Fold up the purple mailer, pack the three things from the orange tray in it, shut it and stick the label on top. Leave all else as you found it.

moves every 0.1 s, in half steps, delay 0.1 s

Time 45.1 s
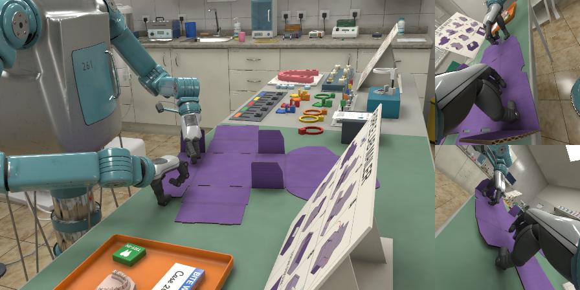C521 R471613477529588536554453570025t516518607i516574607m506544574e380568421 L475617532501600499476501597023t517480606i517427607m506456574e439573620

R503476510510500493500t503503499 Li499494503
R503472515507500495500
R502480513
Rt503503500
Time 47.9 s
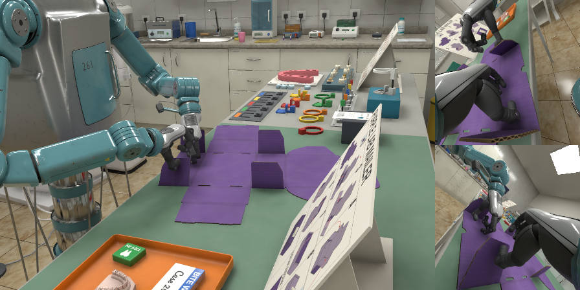C521 R474601502533585542552447567024t517520606i516574607m506544574e387574427 L475617532501600499476501597024t517480606i516427607m506456574e439573620

R498480438485500510500 L500514500t502501501
R512486430486500512500 L501498502
R529494420486500512500 L506480501
R539500416488500511500 L522474497t499500500i499494502
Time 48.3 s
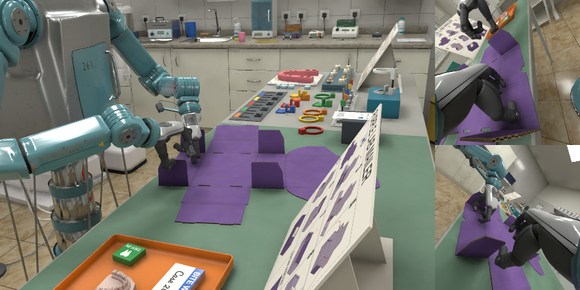C521 R474597488526591532557459572024t516520606i516574607m506544574e388566419 L475617532500600499476501597026t518481607i516423609m506456574e439573621

R540500415487500509500e529474479 L540476494t498499499i501504498
R539500416487500509500 L549486493i501507496
R539500416488500511500 L551494493i501507497
R539500413486500512500 L551498493
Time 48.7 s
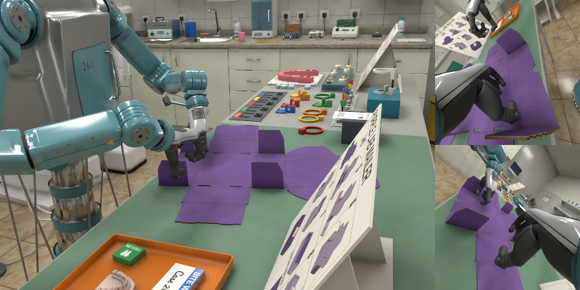C521 R482597469519596523559470575024t516520606i516574607m506544574e394560413 L482612531500600500476500597026t517480606i516422609m506456574e445571618

R539502416485500510500 L551498493
R536516423487500509500 L550498491
R530534432489500508500 L550500494
R519560457 L544510493
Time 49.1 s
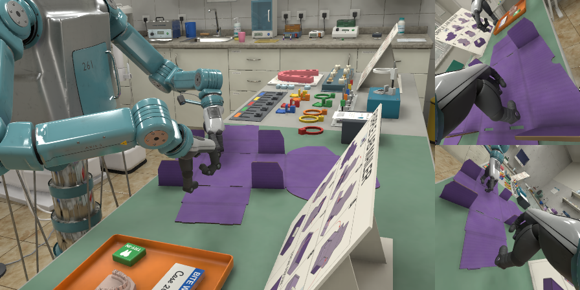C521 R490598451511598514561482577024t516520606i516574607m506544574e402556412 L493612530500600500476500597024t516480606i516426608m506456574e450569613

R508580484 L535520495
R500572497 L519532496
R500548500 L507536500
R498524501 L498526501
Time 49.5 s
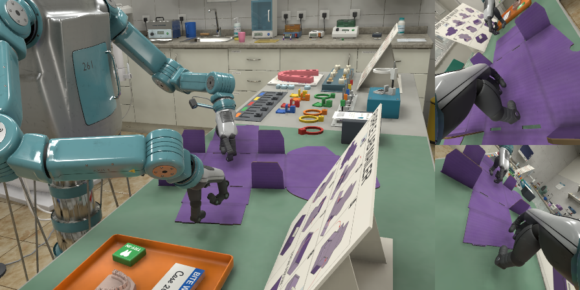C521 R492612446509599512561485578024t516520606i516574607m506544574e405560416 L500616529500600500476500597024t516480606i516426608m506456574e453568609

L498514504t501500500
R503502500498500501500
hold
hold
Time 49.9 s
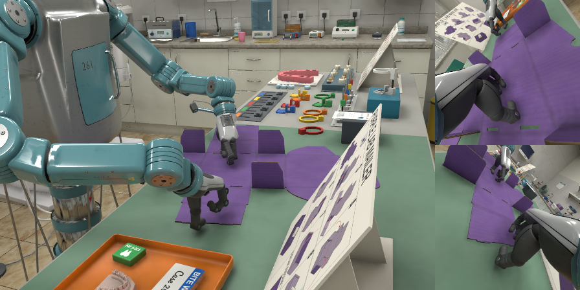C521 R492615446509599511561486578024t516520606i516574607m506544574e406561417 L501617529501600499476501597024t516480606i517427607m506456574e453569608

R501508504 L500514503i500499502
R503514508
R504512509 Lt500500501
R505506511 L497516502i499499502
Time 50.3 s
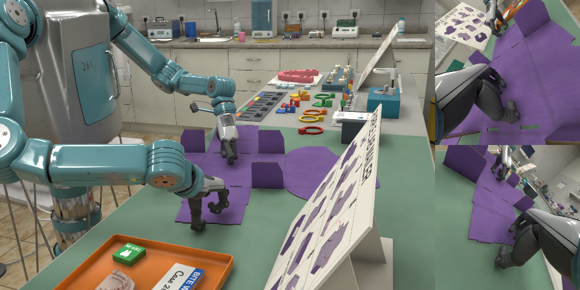C521 R492617446509599511561486578024t516520606i516574607m506544574e406562418 L501617529501600499476501597024t517480606i517427607m506456574e453569608

R503502510
R503502510502500499500
R500498507511500492500 Li499498503
R501494504523500484500t501501500
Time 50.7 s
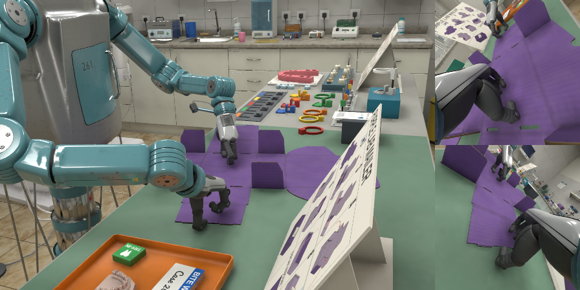C521 R493617448509599511561486578025t516519606i516574607m506544574e406563418 L501617529501600500476501597024t516480606i517427607m506456574e453569608

R500492503527500479500t502502500 Lt500500502
R498490501528500478500 L498516504i499497503
R500488503528500478500
R501486504524500483500t503503499 Lt500500501
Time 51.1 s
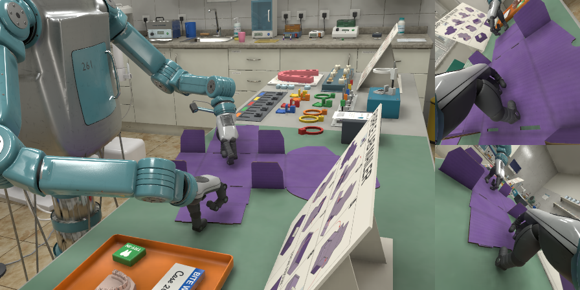C521 R493615448522594527557465574025t515518607i516574607m506544574e401566420 L501617528501600499476501597023t516480606i517427607m506456574e453569608

R502472513515500490500 Li499496503
R504460519
R503468518t503504499
Rt504504499 Li499495503
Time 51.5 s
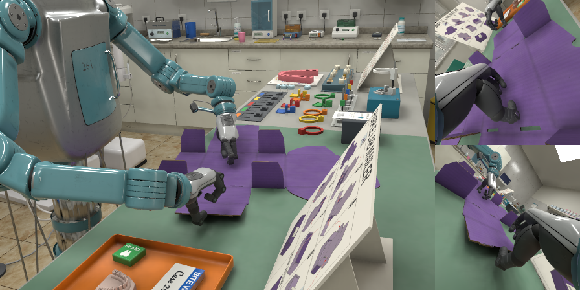C521 R493608450530588537554452570025t515518606i516574607m506544574e399567421 L501617529501600499476501597023t516480607i517428607m506456574e453569608

hold
hold
R504482527500500503500 Li499494503
R508462546496500505500
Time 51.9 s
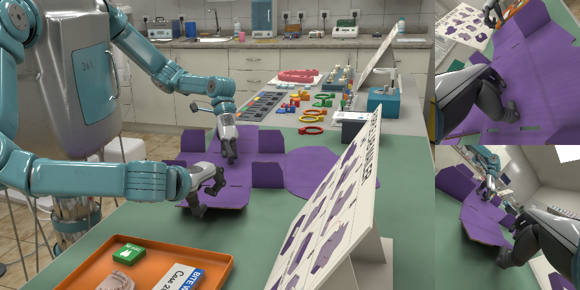C521 R493607450530588537554452570024t516520606i516574607m506544574e399567420 L501617529501600499476501597023t516480607i517427607m506456574e453569609

R511458546492502506500t499500500
R511468546491502509500t498498501
R510480549488500511500t498498501
R510486545486500512500
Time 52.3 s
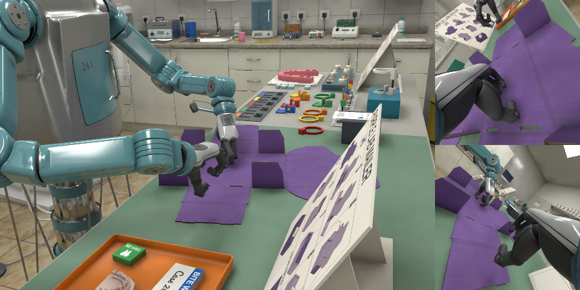C521 R494599460526591532556458572022t518521606i516574607m506544574e400564418 L501617529501600499476501597023t516479607i517427607m506456574e453569609

R502482503484500512500 Li498494502
R496476456482500513500 Lt500501500
R492488430486500512500
R490502434490498510500 L498512501t500502501
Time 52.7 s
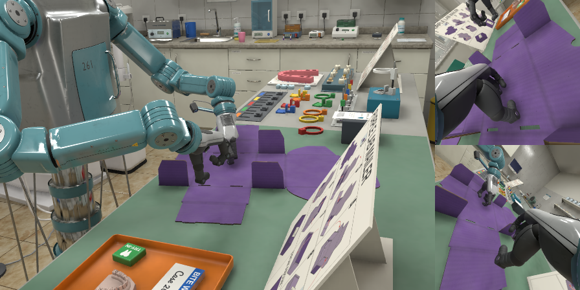C521 R494595461518596521559473576023t517520606i516574607m506544574e405560415 L501617529501600499476501597023t516479606i516426607m506456574e453569609

R478488479493494507500 L498488501i498494503
R462466527495490503500e488476479 L498462501
R448462559497486502500 L498440501i499499501
R441470566497486502500 L498436501t500499499i501504498
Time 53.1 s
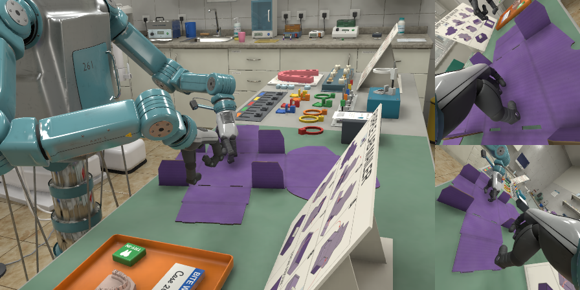C521 R489592455512598516557480579024t517520606i516574607m506544574e403554410 L501614529500600500476500597027t516481607i515421610m506456574e454568609

R452480556497488502500 L500448500i501505498
R467486540500490503500 L500462500
R482494520501494502500 L500480500
R493498507
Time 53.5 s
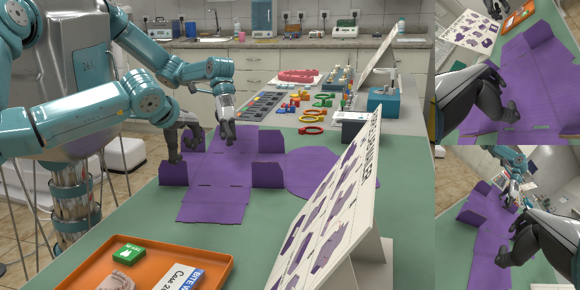C521 R479587467509599514550483585024t517520606i516574607m506544574e401553409 L500603529500600500476500597024t516480606i516426608m506456574e456565610

hold
hold
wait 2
L497502500
hold
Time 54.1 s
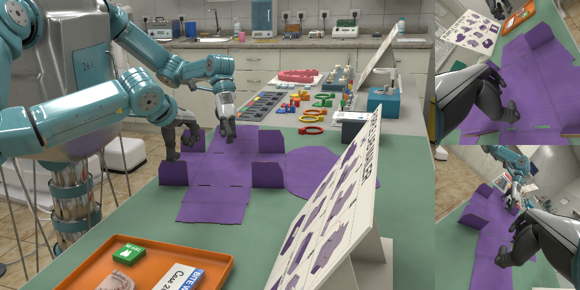C521 R478586468509598515550483585024t517520606i516574607m506544574e401553409 L500602529500600500476500597024t516480606i516426608m506456574e457565610

hold
hold
R519518472498504501500 L500512500
R537536442498510501500 L500524500
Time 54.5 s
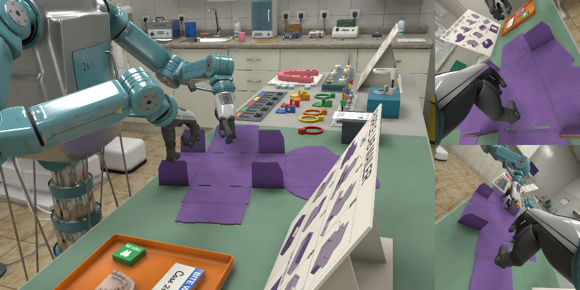C521 R479587467509599515550483585024t517520606i516574607m506544574e401553409 L500602529500600500476500597024t516480606i516426608m506456574e456565610

R545544432497512502500 L500530500
R543544433497512502500 L500530500
R541548437497512502500 L500530500
R537556442497512500500 L500530500
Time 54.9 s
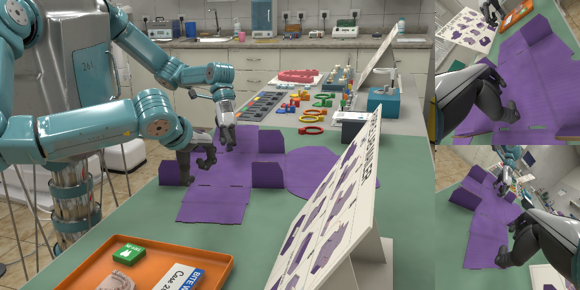C521 R488596453508599513557485581024t517520606i516574607m506544574e403554410 L500608529500600500476500597024t516480606i516426608m506456574e455566610

R524570461497508500500 L500530500
R512580482 L501532502
R504566495 L500536503
R500544500 L500536500
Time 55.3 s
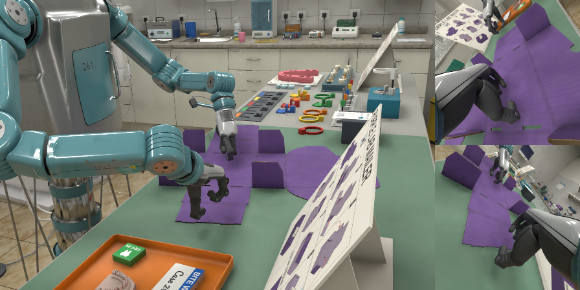C521 R492611446508599511561486578024t517520606i516574607m506544574e406559414 L500615529500600500476500597024t516480606i516426608m506456574e453568609

R500522500 L500522500
L498514501t501500500
hold
R500500500 Lt501500501
R500502500
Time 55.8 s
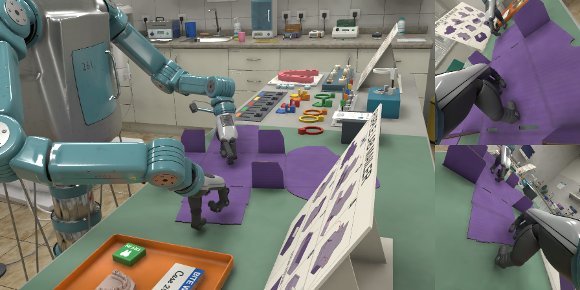C521 R492615446509599511561486578024t517520606i516574607m506544574e406561416 L500618529501600500476500597024t517480606i517427607m506456574e453569609

R502508503 Li499498502
R503514508 L500516503t500500501
R504512512 Li499497502
R504506512
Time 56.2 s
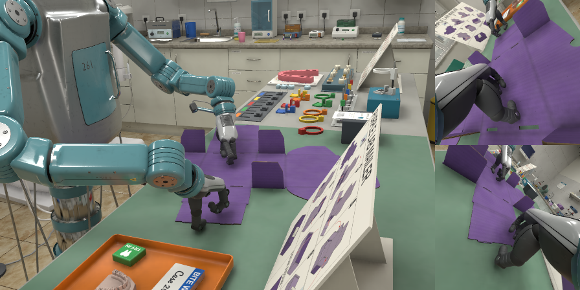C521 R492617447509599511561486578024t517520606i516574607m506544574e406561417 L500618529501600500476500597024t517480606i517427607m506456574e453569609

R504502512
R505502511502500499500 Li499497503
R503498508511500492500 Li499496503
R502494506523500484500 L498516501
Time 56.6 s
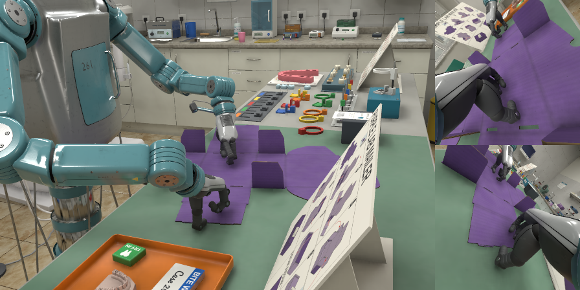C521 R492617448509599510561486578024t516519607i516574607m506544574e406562417 L500617529501600500476500597023t517480606i517427607m506456574e453569609

R501492504529500479500
R500492503530500476500
R501490502528502478500 Lt500500501i499495503
R501490502528502480500t501503498 Lt500500502
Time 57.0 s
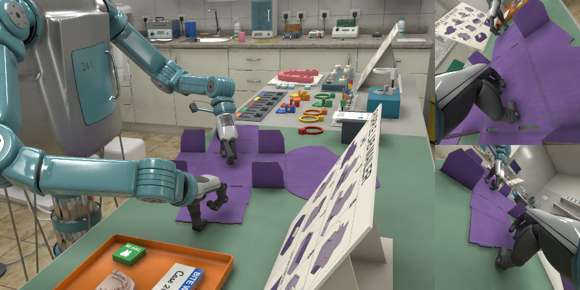C521 R493615449522593528557464574025t516518607i516574607m506544574e402565419 L500617529501600500476501597023t517480606i517427607m506456574e452569609

R501484504523500484500
R501478509516500488500t502503498 Li499495504
R503470515510500493500 Li499494504
R504468519507500495500
